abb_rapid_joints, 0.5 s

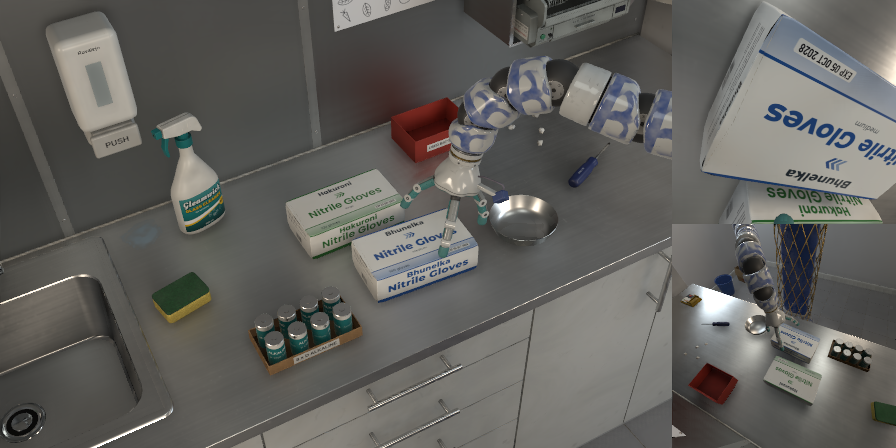R joints 8 21 -26 8 -7 -31 -48, 766 271 75, -1 27 -96, 6 96 27, 142, tips 0 -88 143, 77 45 143, -77 44 143. Torso joints 701. Camera -221 913 1184, 67 -29 -68, -45 -89 -7
MoveAbsJ [7.9,21.5,-25.9,7.5,-7.4,-31.1,-48.3], vmax, fine, tool0;
g_MoveTo 142.1;
Set_thumb [0.0,-88.3,142.5];
Set_index [77.2,44.6,142.8];
Set_middle [-76.8,44.2,142.7];
Set_torso [701.1];

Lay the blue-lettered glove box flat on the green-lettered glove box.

MoveAbsJ [11.8,20.6,-28.3,6.4,-11.2,-28.9,-47.5], vmax, fine, tool0;
Set_thumb [0.0,-88.5,142.4];
Set_index [77.0,44.7,142.9];
Set_middle [-76.5,43.9,143.1];
